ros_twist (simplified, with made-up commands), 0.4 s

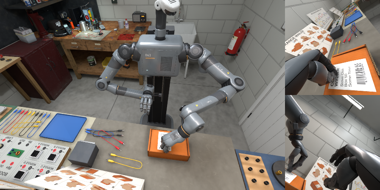R 382 -48 165, 91 1 -41, 41 -4 91, 47, tips 17 15 124, 26 78 125, 6 78 125, -15 79 121. L 553 73 92, 6 -13 -99, -46 88 -14, 0, tips 15 -46 122, 24 -52 124, 6 -51 124, -13 -51 121. Base. Camera 907 23 831, -70 -13 -70, -14 99 -4

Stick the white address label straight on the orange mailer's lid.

right_twist: {linear: {x: 0.000, y: 0.000, z: 0.000}, angular: {x: 0.00, y: 0.00, z: 0.00}}
right_gripper: {position: 0.047}
right_thumb: {thumb_x: 0.000, thumb_y: 0.000, thumb_z: 0.000}
right_index: {index_x: 0.000, index_y: 0.000, index_z: 0.000}
right_middle: {middle_x: 0.000, middle_y: 0.000, middle_z: 0.000}
right_ring: {ring_x: 0.000, ring_y: 0.000, ring_z: 0.000}
left_twist: {linear: {x: -0.045, y: -0.006, z: 0.029}, angular: {x: 0.18, y: 0.07, z: -0.38}}
left_gripper: {position: 0.007}
left_thumb: {thumb_x: -0.011, thumb_y: 0.102, thumb_z: 0.041}
left_index: {index_x: 0.005, index_y: -0.069, index_z: 0.023}
left_middle: {middle_x: 0.000, middle_y: -0.046, middle_z: 0.013}
left_ring: {ring_x: -0.003, ring_y: -0.022, ring_z: 0.000}
cmd_vel: {linear: {x: 0.000, y: 0.000}, angular: {z: 0.000}}
